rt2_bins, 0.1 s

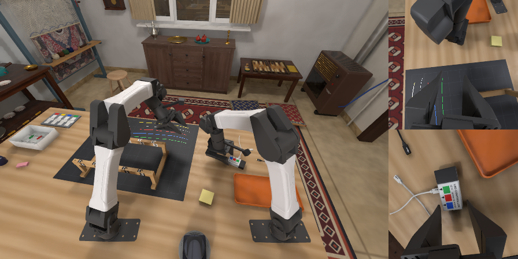R 354 -169 877, 0 -23 -97, -88 47 -12, 58. L 425 57 1011, -20 -56 -80, -90 43 -7, 48. Camera -79 1 1508, 71 0 -71, 1 -100 0

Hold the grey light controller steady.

0 128 128 128 128 128 128 65 128 128 128 128 128 128 114
